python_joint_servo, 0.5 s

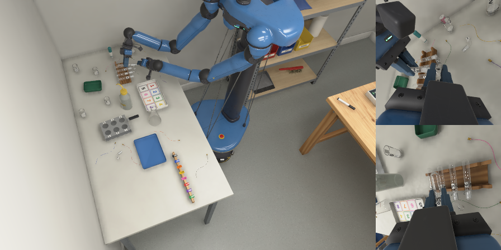R joints 30 30 89 22 -103 -6, 603 -425 115, 38 21 -90, -22 -93 -31, 17. L joints -48 37 60 33 -47 -92, 508 -387 108, 21 -82 -53, -70 26 -67, 16. Torso joints 632. Base. Camera 1048 977 1616, -31 -43 -85, -84 54 3
right.servo_j([0.529, 0.515, 1.549, 0.392, -1.806, -0.104])
right.gripper.move(0.017)
left.servo_j([-0.833, 0.643, 1.040, 0.578, -0.819, -1.607])
left.gripper.move(0.016)
torso.move(0.632)
base.move(0.000, 0.000, 0.000)

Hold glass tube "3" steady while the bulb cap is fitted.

right.servo_j([0.528, 0.514, 1.550, 0.392, -1.806, -0.104])
right.gripper.move(0.000)
left.servo_j([-0.828, 0.659, 1.016, 0.585, -0.814, -1.617])
left.gripper.move(0.000)
